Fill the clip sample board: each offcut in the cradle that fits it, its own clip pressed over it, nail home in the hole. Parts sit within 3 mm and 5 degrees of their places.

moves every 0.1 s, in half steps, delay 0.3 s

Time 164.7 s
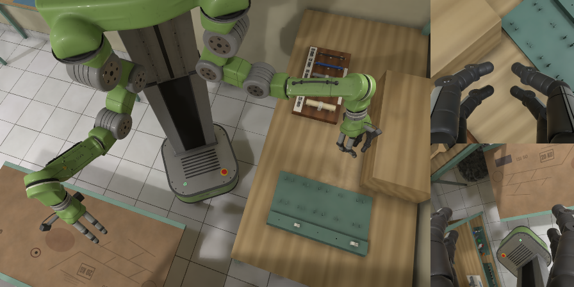C566 R374741284506595471417521551126t518426647i518574647m482574647r482426647e397714366 L607736341524588459414500449022t518519647i518481647m482481647r482520646e525705397

L497508390490470490500
L497508390490470490500
L497510390492470489500
L495512388492470489500
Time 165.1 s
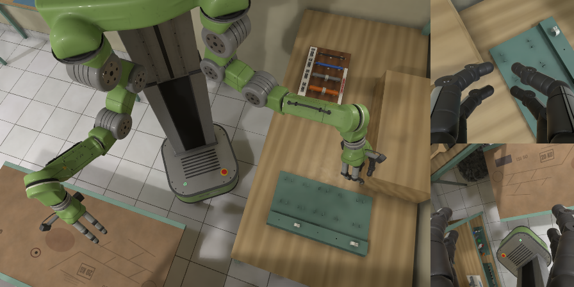C566 R374741284506595471417521551126t518426647i518574647m482574647r482426647e397714366 L607737318537584460427500432022t518519647i518481647m482481647r482520646e525706388

L495514388492470489500
L495516391493470487500
L495520394493472487500
L495524399493474487500
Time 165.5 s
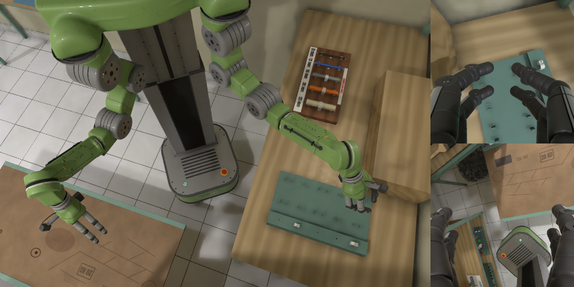C566 R374741284506595471417521551126t518426647i518574647m482574647r482426647e397714366 L606740295550579465443500418022t518519647i518481647m482481647r482520646e527705375

L496532426496482490500
L498536455497488494500
L499526482
hold
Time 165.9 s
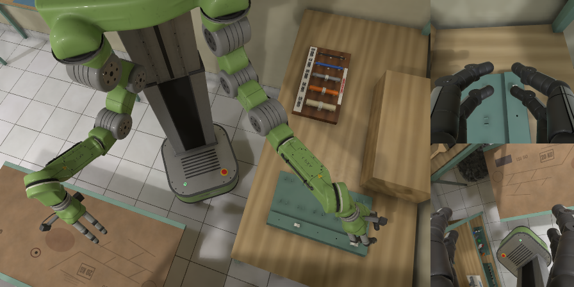C566 R374741284506595471417521551126t518426647i518574647m482574647r482426647e397714367 L606744273562574474461500408022t518519647i518481647m482481647r482520646e529699357

hold
hold
hold
hold
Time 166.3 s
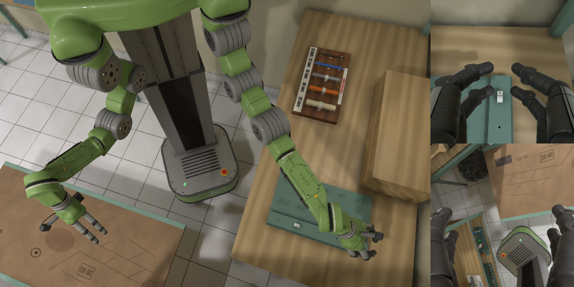C566 R374741284506595471417521551126t518426647i518574647m482574647r482426647e397714367 L606749266565572477466500406022t518519647i518481647m482481647r482520646e529697350

L501500504
hold
L501498504
hold
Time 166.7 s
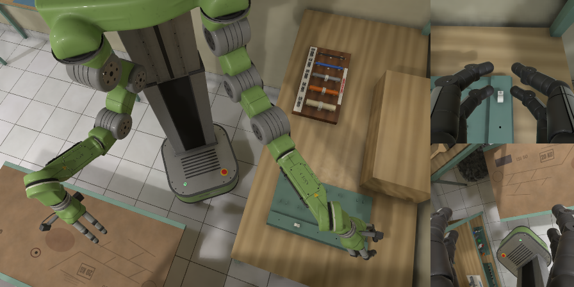C566 R374741284506595471417521551126t518426647i518574647m482574647r482426647e397714367 L606749267565572476466500406022t518519647i518481647m482481647r482520646e529697350

hold
hold
L500520503
L500542503
L501556504500498497500
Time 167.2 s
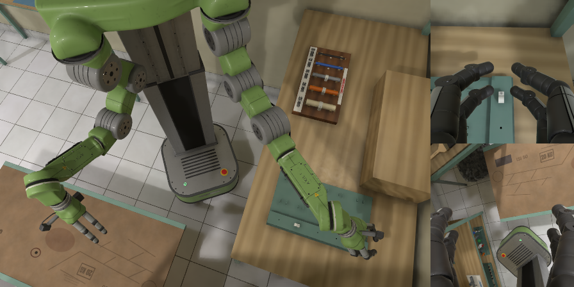C566 R374741284506595471417521551126t518426647i518574647m482574647r482426647e397714367 L606749267565572476466500406022t518519647i518481647m482481647r482520646e529697350

L501552501
L500544503
L499528501
L498512504
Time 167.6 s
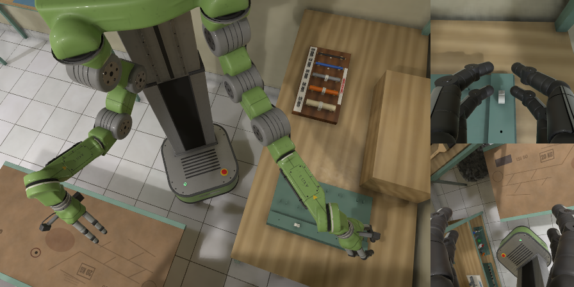C566 R374741284506595471417521551126t518426647i518574647m482574647r482426647e397714367 L607756267566572477466500406022t518519647i518481647m482481647r482520646e530699349

hold
hold
hold
Lt500497500i500503500m500503500r500498500
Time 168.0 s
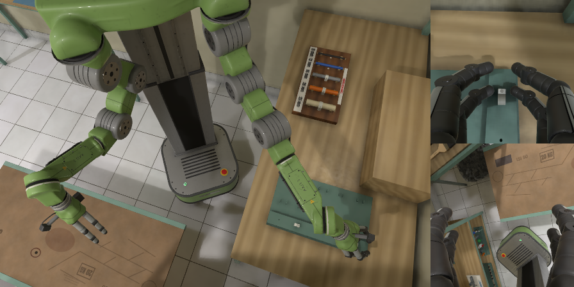C566 R374741284506595471417521551126t518426647i518574647m482574647r482426647e397714367 L607764267566571477467501406022t518519647i518481647m482481647r482520646e530700348

Lt500494500i500506500m500505500r500496500
Lr500496500
Lt500494500i500506500m500505500r500496500
Lt500494500i500506500m500505500r500496500
Lt500495500i500506500m500505500r500496500
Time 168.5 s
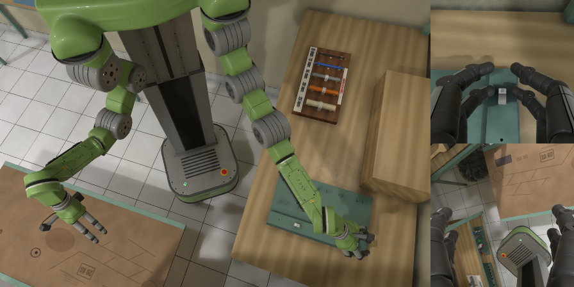C566 R374741284506595471417521551126t518426647i518574647m482574647r482426647e397714367 L607763267566571477467500406017t518517647i518483647m482483647r482518646e530700348

Lt500494500i500506500m500505500r500496500
Lt500495500i500506500m500502500r500495500
Lt500498499i500504498m500504498r500496499
L499492501t500496497i500508495m500509496r500491496
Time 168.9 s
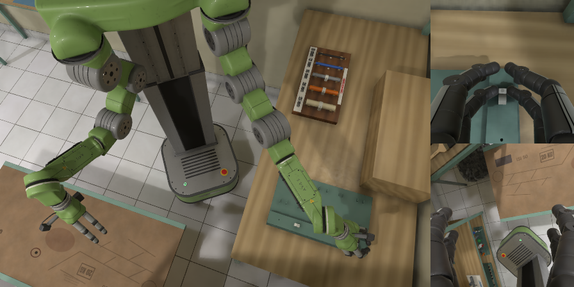C566 R374741284506595471417521551126t518426647i518574647m482574647r482426647e397714367 L607763267566571477467500406005t518510647i518489647m482488647r482514646e530700348

Re500498497 L497486503t500498498i500505497m500506497r500495497e500510503
L497476503i500503498r500496498
L498472504m500505498
L500464503t500498499
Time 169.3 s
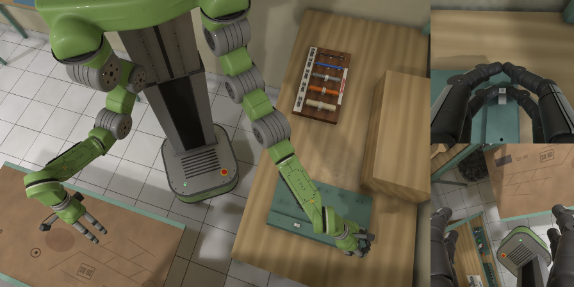C566 R374741284506595471417521551126t518426647i518574647m482574647r482426647e397714367 L607763267566571477467501406000t518507647i518494646m482489647r482512647e530700348

L500466503
L500476503
hold
hold
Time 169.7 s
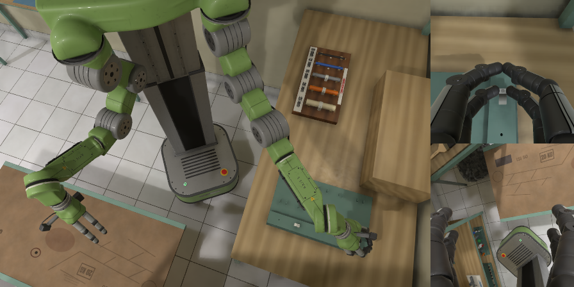C566 R374741284506595471417521551126t518426647i518574647m482574647r482426647e397714367 L606758267566571477467500406000t518506646i518493646m482489646r482513646e529701350

hold
L499470501e501482499
L500444506500502500500
L499424525499508501500
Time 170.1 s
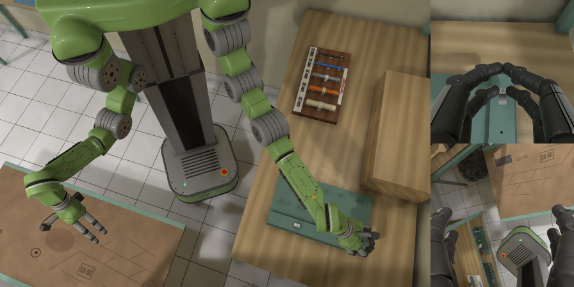C566 R374741284506595471417521551126t518426647i518574647m482574647r482426647e397714367 L607755267566571477467500406000t518506646i518493646m482489646r482513646e529701350

L499432554501516501500
L501442579500526500500
L503462599500534500500
L505476612500536500500
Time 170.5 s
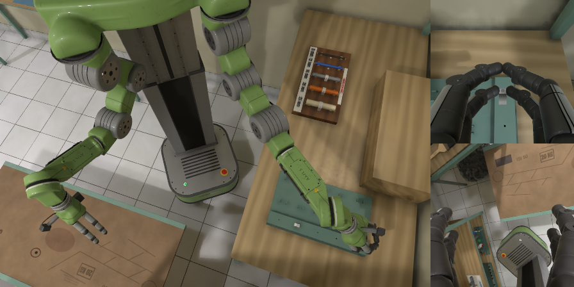C566 R374741284506595471417521551126t518426647i518574647m482574647r482426647e397713367 L606744270565572474463500407000t518506646i518493646m482489646r482513646e529699353

L503480613500538500500
L502484612501538501500
L502484612501538501500
L503486610500538500500
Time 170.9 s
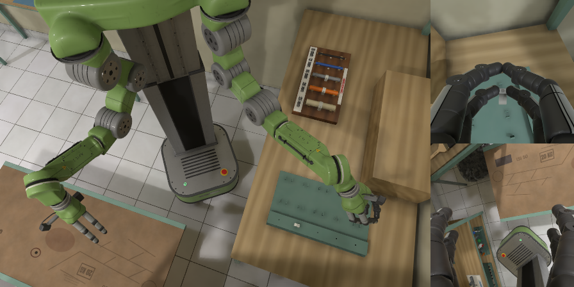C566 R374741284506595471417521551126t518426647i518574647m482574647r482426647e397713367 L606737290557571460442500418000t518507646i518493646m482489646r482513646e525707372

L502490612500540500500
L502494615500540500500
L502494615501540501500
L503498613501540501500
